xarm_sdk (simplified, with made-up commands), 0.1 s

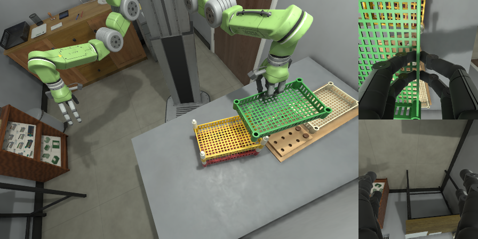R 469 -454 232, 25 -16 -96, 85 51 13, 126, tips 18 -74 147, 18 74 147, -18 74 147, -18 -74 147. L 480 416 261, 6 3 -100, -96 -28 -6, 0, tips 18 6 146, 18 -6 146, -18 -6 146, -18 7 145. Base. Camera 882 189 807, -49 -17 -86, -2 98 -18
right.set_servo_cartesian([468.7, -453.9, 232.3, 172.1, 15.2, 119.2])
right.set_gripper_position(850)
right.move_thumb(18.4, -73.8, 146.7)
right.move_index(18.4, 73.7, 146.7)
right.move_middle(-18.4, 73.7, 146.7)
right.move_ring(-18.4, -73.7, 146.7)
left.set_servo_cartesian([479.7, 415.6, 261.1, -176.3, 0.5, -73.9])
left.set_gripper_position(0)
left.move_thumb(18.4, 6.3, 145.7)
left.move_index(18.4, -6.4, 146.2)
left.move_middle(-18.4, -5.9, 145.9)
left.move_ring(-18.4, 6.9, 145.4)
base.move(0.0, 0.0, 0.0)

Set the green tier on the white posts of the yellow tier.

right.set_servo_cartesian([468.5, -454.0, 232.3, 172.1, 15.2, 119.2])
right.move_index(18.4, 73.6, 146.7)
right.move_middle(-18.4, 73.6, 146.7)
left.set_servo_cartesian([493.0, 358.0, 263.5, -176.7, 0.1, -75.4])
left.move_thumb(18.4, -24.8, 124.5)
left.move_index(18.4, 36.9, 110.9)
left.move_middle(-18.4, 36.0, 112.0)
left.move_ring(-18.4, -34.9, 112.7)
